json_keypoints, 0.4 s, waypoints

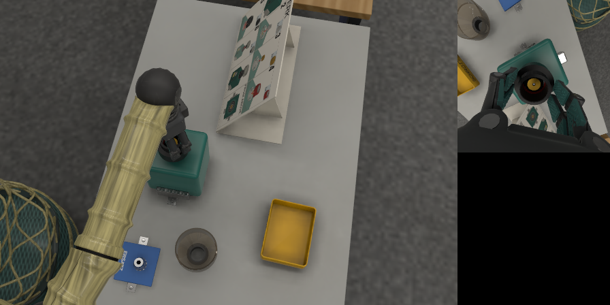R 749 94 225, 0 1 -100, -54 84 0, 68. Camera 868 -387 1275, 1 39 -92, 100 -3 0
{"arm": {"points": [749.1, 93.1, 344.7, 773.2, 56.7, 224.5, 725.6, 131.1, 224.9]}}

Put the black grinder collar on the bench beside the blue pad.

{"arm": {"points": [749.1, 93.8, 345.0, 743.1, 50.7, 224.8, 756.5, 138.0, 225.2]}}
